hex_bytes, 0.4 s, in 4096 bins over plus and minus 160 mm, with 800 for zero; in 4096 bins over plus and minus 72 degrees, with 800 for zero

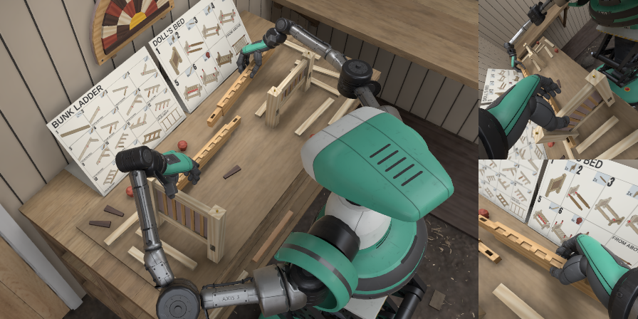R 26 1222 1247, -14 91 -38, -94 0 35, 18, tips 16 30 124, 21 65 125, 3 62 126, -12 59 121, -27 59 109. L -152 1035 642, -2 100 -5, -72 -5 -69, 55, tips 15 -12 124, 21 -82 125, 4 -82 125, -12 -82 121, -27 -84 110. Base. Camera 1320, 0 82 58, 100 0 0

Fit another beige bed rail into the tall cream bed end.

82E84F5457FE7CA810F6D8008008008008008008008008008008008008008008008008008008008008006D5800800800800800800800800800800800800800800800800800800
